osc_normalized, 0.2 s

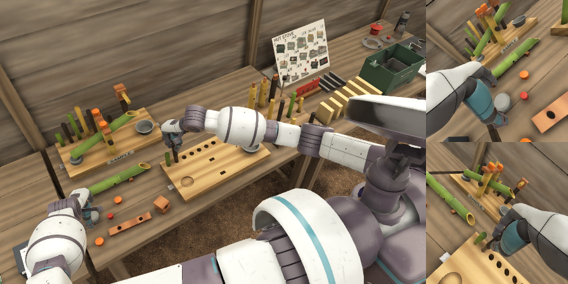R 737 246 926, 0 0 -100, 90 43 0, 11, tips 22 40 153, 31 73 155, 6 72 155. L 611 642 841, 0 -1 -100, -100 8 -1, 91, tips 21 -2 153, 30 -114 154, 6 -114 154. Base. Camera -144 450 1985, 60 -26 -76, -39 -92 1

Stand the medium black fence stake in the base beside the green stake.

[0.000, 0.000, 0.000, 0.000, 0.000, 0.000, 1.00, 0.000, 0.000, 0.000, 0.000, 0.000, 0.000, 0.000, 0.000, 0.000, -0.001, -0.007, -0.099, 0.011, 0.009, -0.014, -0.31, 0.000, -0.027, 0.000, 0.000, 0.033, 0.000, 0.000, 0.022, 0.000, 0.000, 0.000, 0.000]
